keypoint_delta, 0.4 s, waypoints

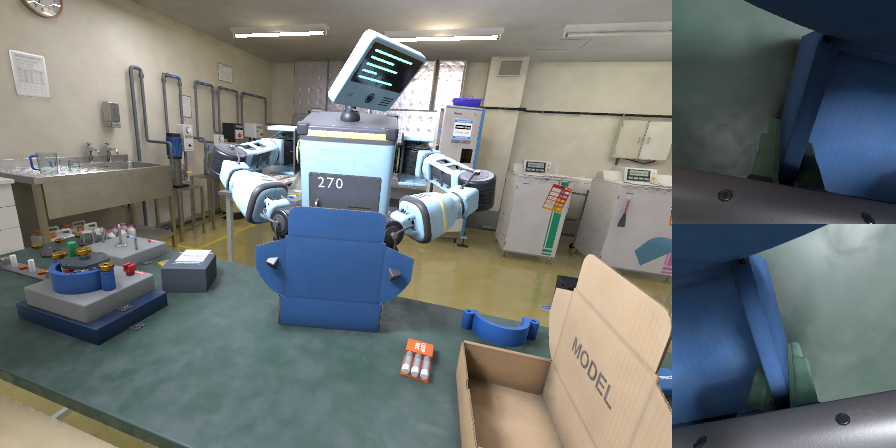R -104 418 755, -2 100 -1, -100 -2 4, 9. L 131 426 746, -1 100 -1, -100 -1 3, 9. Base. Camera 449, 2 27 96, 100 -6 0

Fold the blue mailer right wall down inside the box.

R499510499498500501507500501 L500503500512500501494500501 B500500500
